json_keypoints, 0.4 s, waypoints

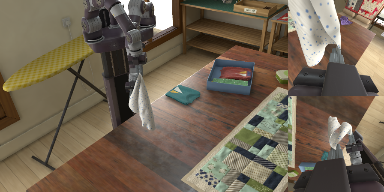R 504 -82 421, 4 5 -100, -61 -79 -6, 4. L 436 -128 215, 76 -49 -43, -55 -84 -1, 2. Base. Camera 1784 -618 1214, -76 32 -56, 44 89 -9
{"right": {"points": [499.2, -88.4, 541.2, 511.1, -72.6, 422.2, 496.3, -91.8, 420.6]}, "left": {"points": [344.9, -68.6, 266.5, 430.0, -136.9, 215.3, 442.0, -118.5, 215.5]}, "base": [0.0, 0.0, 0.000]}

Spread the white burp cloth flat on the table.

{"right": {"points": [500.6, -101.5, 539.2, 512.8, -82.3, 421.0, 498.4, -96.1, 418.9]}, "left": {"points": [336.8, -36.8, 300.5, 411.7, -103.5, 233.5, 426.2, -85.5, 235.8]}, "base": [0.0, 0.1, 0.000]}
